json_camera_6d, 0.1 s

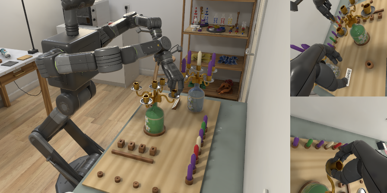R 139 -25 1184, -4 87 49, 57 42 -70, 21, tips 15 29 124, 25 63 126, 6 66 126, -10 42 56, -22 42 51. L 75 -203 1449, 2 88 48, -32 -45 83, 45, tips 15 -16 124, 24 -76 125, 6 -77 125, -10 -40 66, -22 -39 59. Base. Camera 1571, -2 -88 -48
{"right": {"position": [0.139, -0.025, 1.184], "rotation": [0.818, -0.252, 0.517, 0.574, 0.420, -0.703], "gripper": 0.021, "thumb": [0.015, 0.029, 0.124], "index": [0.025, 0.063, 0.126], "middle": [0.006, 0.066, 0.126], "ring": [-0.010, 0.042, 0.056], "little": [-0.022, 0.042, 0.051]}, "left": {"position": [0.075, -0.203, 1.449], "rotation": [-0.946, 0.170, -0.276, -0.324, -0.448, 0.833], "gripper": 0.045, "thumb": [0.015, -0.016, 0.124], "index": [0.024, -0.076, 0.125], "middle": [0.006, -0.077, 0.125], "ring": [-0.010, -0.040, 0.066], "little": [-0.022, -0.039, 0.059]}, "base": [0.000, 0.000, 0.000]}

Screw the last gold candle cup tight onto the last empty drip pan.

{"right": {"position": [0.139, -0.025, 1.184], "rotation": [0.726, -0.314, 0.611, 0.686, 0.381, -0.619], "gripper": 0.023, "thumb": [0.015, 0.027, 0.124], "index": [0.025, 0.064, 0.126], "middle": [0.006, 0.068, 0.126], "ring": [-0.010, 0.042, 0.056], "little": [-0.021, 0.042, 0.051]}, "left": {"position": [0.075, -0.203, 1.449], "rotation": [-0.946, 0.171, -0.276, -0.324, -0.448, 0.833], "gripper": 0.045, "thumb": [0.015, -0.016, 0.124], "index": [0.024, -0.076, 0.125], "middle": [0.006, -0.077, 0.125], "ring": [-0.010, -0.040, 0.065], "little": [-0.021, -0.039, 0.059]}, "base": [0.000, 0.000, 0.000]}
